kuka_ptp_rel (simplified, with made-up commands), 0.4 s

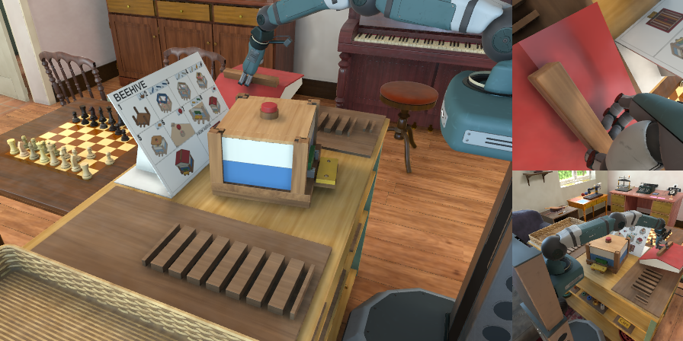R joints 20 76 36 40 -113, 789 -308 158, 36 -72 -59, 25 69 -68, 20, tips 16 47 119, 24 81 101, 5 84 108. Torso joints 741. Base. Camera 193 964 611, 35 -77 -53, -91 -42 0

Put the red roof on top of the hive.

PTP_REL {A1 0.16, A2 -2.47, A3 0.64, A4 1.84, A5 -0.14}
GRIP(5.1)
